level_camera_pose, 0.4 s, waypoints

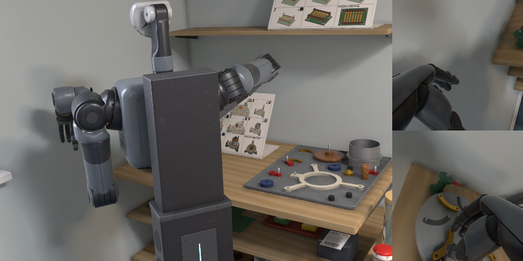R -134 645 1824, -3 100 4, -46 -5 89, 22, tips 17 27 124, 25 66 125, 6 66 124, -13 40 67. L -488 502 1628, 0 100 0, 35 0 -94, 96, tips 17 13 122, 29 -106 123, 6 -107 125, -18 -107 121. Base. Camera 1530, -2 29 96, 100 7 0
R467661706497600504454495589022t500500500i500500500m500500500r500500500 L378626657500600500535500406096t500500500i500500500m500500500r500500500 B500500500

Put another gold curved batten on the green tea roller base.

R466661707494600501418494557022i500500499
